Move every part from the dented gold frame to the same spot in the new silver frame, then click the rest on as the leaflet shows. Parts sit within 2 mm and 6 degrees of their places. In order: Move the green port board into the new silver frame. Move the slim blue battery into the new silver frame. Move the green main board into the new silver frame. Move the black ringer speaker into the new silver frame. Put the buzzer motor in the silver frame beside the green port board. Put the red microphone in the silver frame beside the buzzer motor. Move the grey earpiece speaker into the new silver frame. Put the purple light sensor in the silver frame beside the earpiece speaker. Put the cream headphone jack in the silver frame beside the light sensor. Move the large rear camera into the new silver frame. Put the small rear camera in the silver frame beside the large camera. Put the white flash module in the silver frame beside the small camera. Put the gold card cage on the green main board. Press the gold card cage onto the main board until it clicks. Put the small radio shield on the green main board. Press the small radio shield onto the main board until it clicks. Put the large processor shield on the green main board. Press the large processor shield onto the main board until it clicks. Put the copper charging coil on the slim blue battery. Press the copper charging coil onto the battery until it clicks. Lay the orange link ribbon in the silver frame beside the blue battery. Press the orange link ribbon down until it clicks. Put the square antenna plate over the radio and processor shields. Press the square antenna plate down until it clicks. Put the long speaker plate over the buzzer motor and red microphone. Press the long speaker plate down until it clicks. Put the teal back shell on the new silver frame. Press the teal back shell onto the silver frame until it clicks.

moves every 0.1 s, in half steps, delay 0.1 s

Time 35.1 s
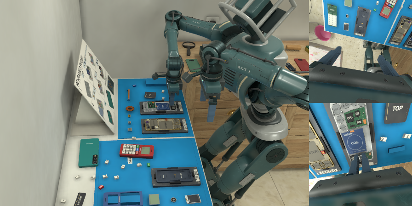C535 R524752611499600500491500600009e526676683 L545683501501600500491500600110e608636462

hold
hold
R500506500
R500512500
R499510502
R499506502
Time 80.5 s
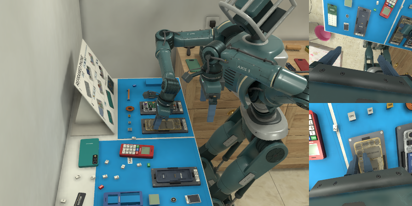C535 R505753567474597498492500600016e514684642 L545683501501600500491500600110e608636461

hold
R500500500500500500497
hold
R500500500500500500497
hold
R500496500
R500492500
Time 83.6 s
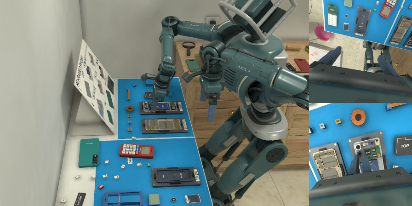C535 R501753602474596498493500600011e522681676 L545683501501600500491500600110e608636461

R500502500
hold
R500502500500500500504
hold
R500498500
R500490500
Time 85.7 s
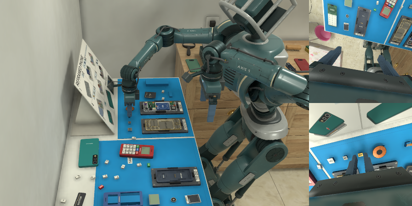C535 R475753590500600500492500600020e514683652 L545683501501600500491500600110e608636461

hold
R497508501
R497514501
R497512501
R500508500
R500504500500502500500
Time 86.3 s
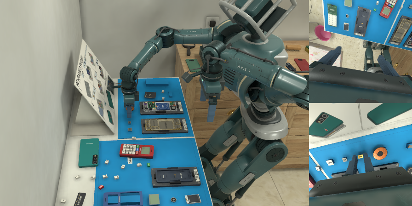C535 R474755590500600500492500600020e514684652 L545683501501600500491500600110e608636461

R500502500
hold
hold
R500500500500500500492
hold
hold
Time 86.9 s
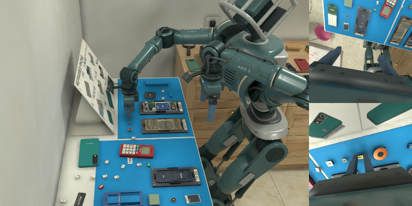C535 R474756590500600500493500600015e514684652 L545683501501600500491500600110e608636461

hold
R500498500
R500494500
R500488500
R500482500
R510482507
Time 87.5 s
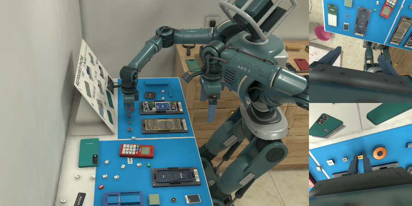C535 R474754590500600500493500600015e514684652 L545683501501600500491500600110e608636461

R527488521
R548492541
R568496559
R580500567
R585502570
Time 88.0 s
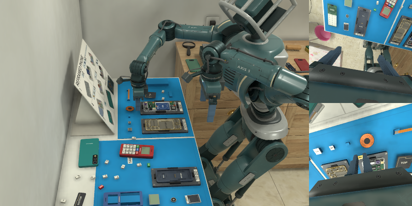C535 R486751600499600500493500600015e517681664 L545683501501600500491500600110e608636461

R576504561
R559504547
R536502530
hold
R503500504
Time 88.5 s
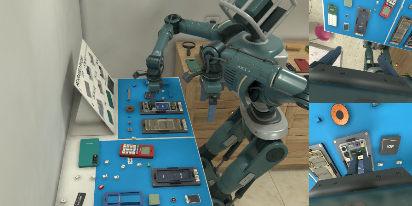C535 R502752613499600500493500600015e525680682 L545683501501600500491500600110e608636461

hold
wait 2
R501504498
R498508499
R500510500
R500510500
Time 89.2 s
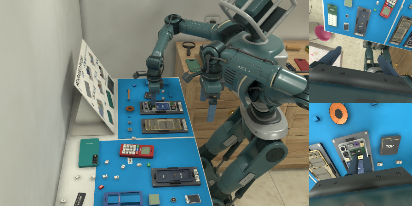C535 R502753613500600500493500600015e525681682 L545683501501600500491500600110e608636461

hold
hold
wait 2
R500502500500500500504
hold
R500500500
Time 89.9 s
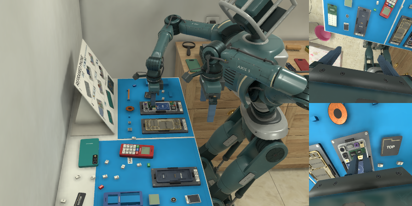C535 R502754613500600500493500600016e525681682 L545683501501600500491500600110e608636461

R500494500
R500488500
R500490500
R500494500
R500498500
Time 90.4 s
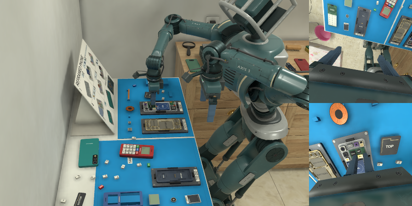C535 R502752613500600500493500600019e526680682 L545683501501600500491500600110e608636461

R500500500500500500481
hold
hold
hold
hold
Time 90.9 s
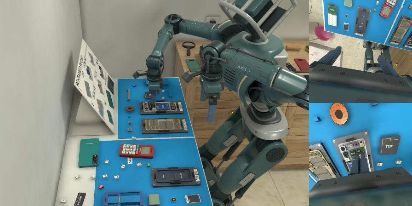C535 R502752613500600500493500600000e526680682 L545683501501600500491500600110e608636461

hold
R500502500
R500508500
R500520500
R500532500e497510494
R500534500e497508494
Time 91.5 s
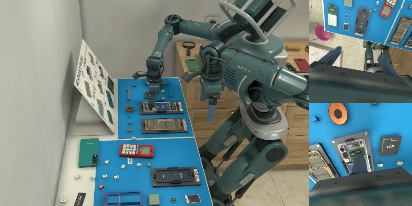C535 R502754613500600500493500600000e525681682 L545683501501600500491500600110e608636461

R502534501
R502526501
R502510501
R502502501
hold
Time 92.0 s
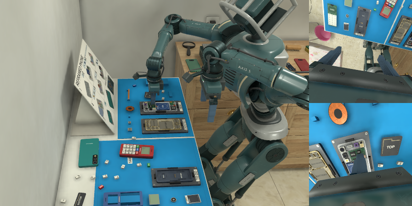C535 R502754613500600500493500600000e525680682 L546683501501600500491500600110e608636461

R500502500
hold
hold
R500492500
R499482497
R487480482
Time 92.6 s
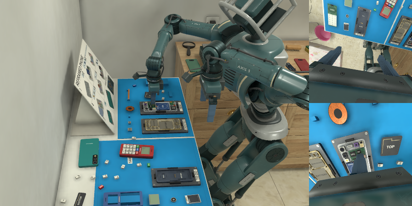C535 R502753613500600500493500600000e525680682 L545683501501600500491500600110e608636461

R474488464500500500518
R456494443
R444498427
R440500421
R438502420
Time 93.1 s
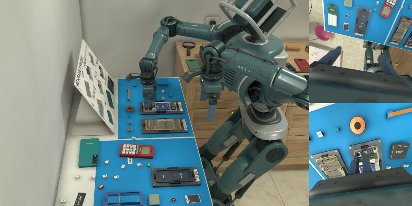C535 R493750601500600500493500600016e519680670 L545682501501600500491500600110e608636461

R438508420499498502500
R442514422
R452514436
R465512454
R483506477
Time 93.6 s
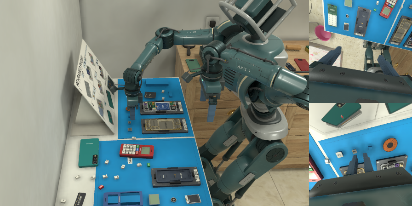C535 R478752580500600500492500600018e514683645 L545683501501600500491500600110e608636461

R495502493
hold
R499502502
hold
hold
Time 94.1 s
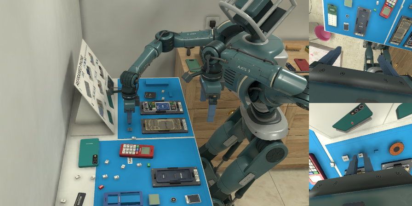C535 R475753577500600500492500600018e514684641 L545683501501600500491500600110e608636461

hold
R500508500500502500500
R500514500
R500514500500502500500
R500508500
hold
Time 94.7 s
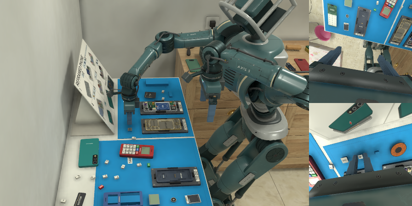C535 R475756577500600500493500600018e514686641 L545683501501600500491500600110e608636461

hold
R500500500500500500497
hold
R500500500500500500497
hold
R500500500500500500497
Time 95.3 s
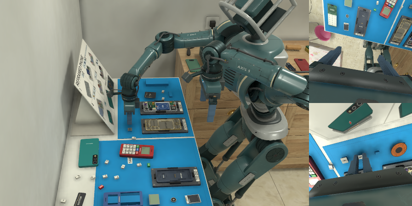C535 R475756577500600500493500600013e514686641 L545683501501600500491500600110e608636461

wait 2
R500496500500500500496
R500490500500500500508
R500484500
R503482504
R513486523
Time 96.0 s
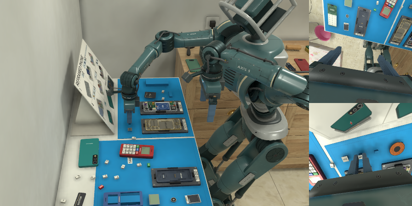C535 R475753577499600500493500600013e514685641 L545683501501600500491500600110e608636461

R529490547
R548494575
R562498596
R568502606501498498500
R567504604e539486609
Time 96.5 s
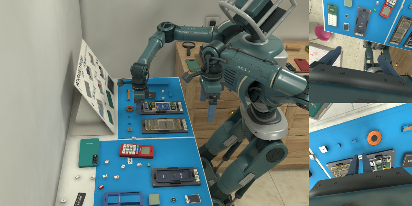C535 R487752596499600500493500600013e516682661 L545683501501600500491500600110e608636461

R555504584e536486582
R539502559
R520502531
R506500510
hold
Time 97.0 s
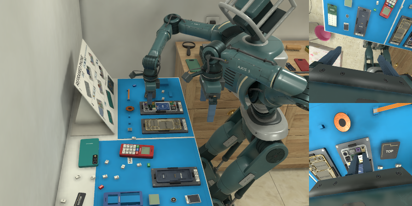C535 R497752612500600500492500600013e524679681 L545682501501600500491500600110e608636461

hold
hold
R500504500
R501508498
R501510498
R500508500
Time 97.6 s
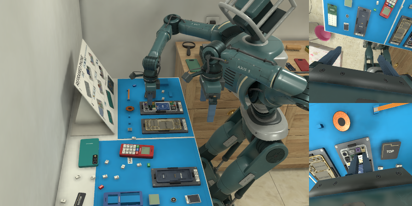C535 R498753612500600500492500600013e524680681 L545683501501600500491500600110e608636462

hold
R500502500
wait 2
R500502500500498500510
R500502500500498500504
R500498500500500500500
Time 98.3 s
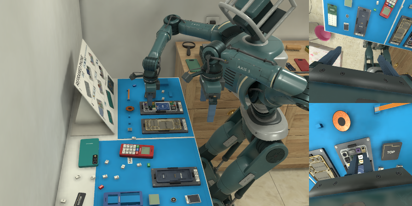C535 R498754612500600500492500600019e524680680 L545683501501600500491500600110e608636461

R500492500
R500488500
R500490500
R498496499
hold
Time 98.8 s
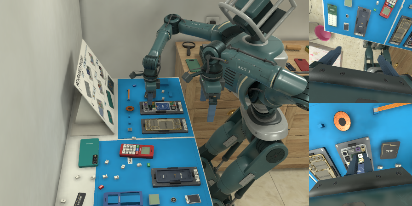C535 R498752612500600500492500600017e524679681 L545683501501600500491500600110e608636461

hold
R500500500500502500483
hold
R500500500500500500500
hold
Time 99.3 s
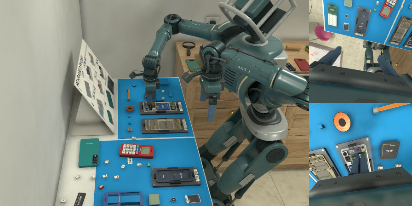C535 R498752612500600500493500600000e524679681 L545683501501600500491500600110e608636461

R500502500
R500506500
R500514500
R500526500
R500534500
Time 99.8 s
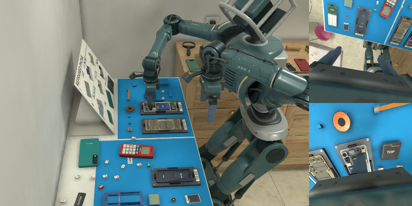C535 R497754612499600500492500600000e524680681 L545682501501600500491500600110e608636462

R502534501
R502532501
R502518501
R502506501
R502502501
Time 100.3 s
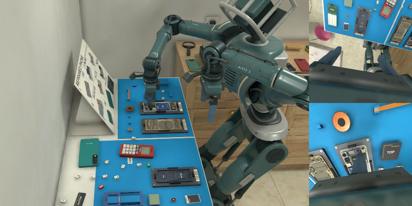C535 R497754612499600500492500600000e524681680 L546683501501600500491500600110e608636461

hold
hold
hold
R500492500
R500482496500504500500
R490480476500522500500
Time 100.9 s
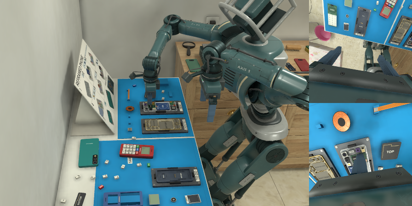C535 R497753612500600500493500600000e524680681 L545683501501600500491500600110e608636462

R478488452500544500524
R465496425500572500500
R456500404500592500500
R452500393500602500500
R452502393500604500500e474508387
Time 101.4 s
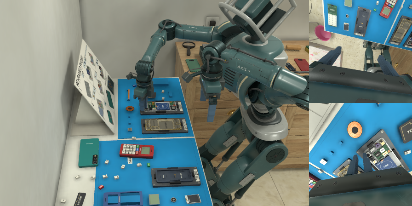C535 R489750594500600500551500586020e517681666 L545682501501600500491500600110e608636462

R452506393499604502500e483510382
R453512396499600502500e492514378
R464516415499582502500
R473512440499558502500
R485506469499530502500
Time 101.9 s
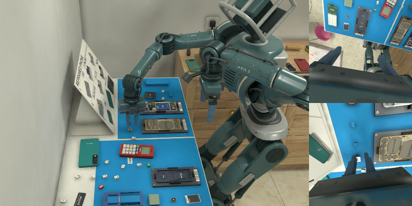C535 R478753567501600500599499517024e514684634 L545683501501600500491500600110e608636461

R494504490499510502500
hold
hold
hold
R497506501500500500500
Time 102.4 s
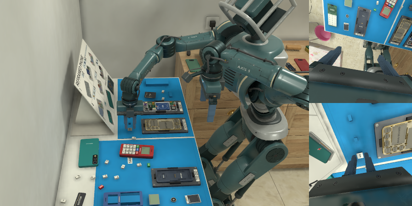C535 R477753565500600500600500508024e514685629 L545683501501600500491500600110e608636461

R497514501500502500500
R498514499
R498508499
R500504500
hold
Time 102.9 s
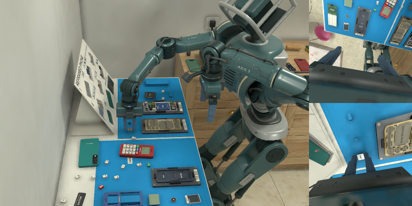C535 R476756565500600500600500507024e515687629 L545683501501600500491500600110e608636461

hold
hold
R500500500500500500492
hold
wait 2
R500496500
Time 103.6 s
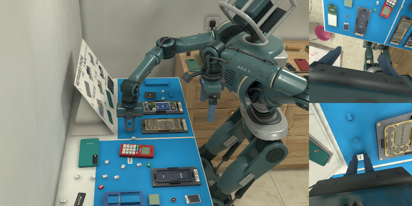C535 R476756565500600500600500507019e515687629 L545683501501600500491500600110e608636461

R500492500
R500488500
R500484500
R505484512
R515488531
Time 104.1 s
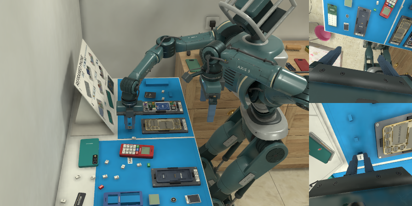C535 R477753565500600500600500507019e515686629 L545683501501600500491500600110e608636461

R529492556
R544496580
R550498594
R552500598
R552502598501498498500
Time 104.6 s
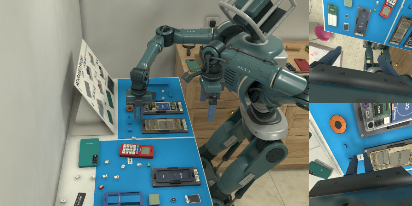C535 R487751584499600500600501507019e514682651 L545683501501600500491500600110e608636461

R552502598
R546502588
R537504567
R523504542
hold
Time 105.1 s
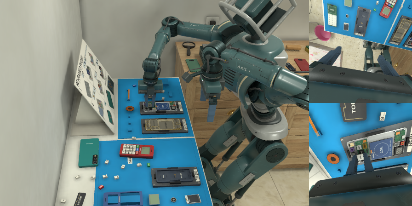C535 R498752607500600500600500508019e522681676 L545683501501600500491500600110e608636461

R503500504
hold
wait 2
R498504499
R500508500500498500500
R500508500
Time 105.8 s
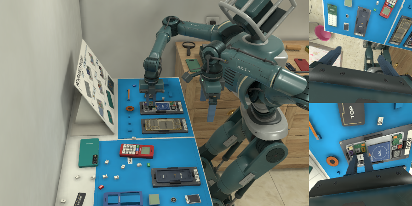C535 R499752608500600500600500508019e523681678 L545683501501600500491500600110e608636461

R500504500
hold
hold
R500500500500500500504
hold
